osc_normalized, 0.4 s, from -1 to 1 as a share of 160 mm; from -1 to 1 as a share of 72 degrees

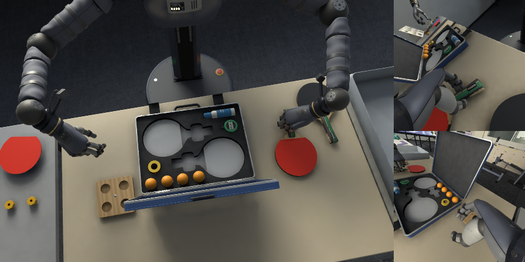R 564 -346 153, -21 37 -90, 87 50 0, 35, tips 15 22 124, 24 71 125, 6 72 125, -10 41 66, -22 39 60. L 539 334 20, 0 0 -100, 2 100 0, 24, tips 15 -25 124, 24 -64 126, 6 -64 125, -10 -40 65, -21 -39 58. Base. Camera 985 -53 1138, -39 3 -92, 13 99 -2

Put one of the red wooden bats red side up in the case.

[0.000, 0.000, 0.000, 0.000, 0.000, 0.000, 0.27, 0.000, 0.000, 0.000, 0.000, 0.000, 0.000, 0.000, 0.000, 0.000, 0.000, 0.000, 0.000, 0.000, 0.000, 0.000, 0.025, -0.155, 0.308, -0.015, 0.208, 0.094, 0.82, 0.006, -0.031, -0.015, -0.006, 0.023, -0.007, 0.000, 0.024, -0.011, 0.000, 0.000, -0.016, 0.005, -0.004, -0.010, 0.000, 0.000, 0.000]
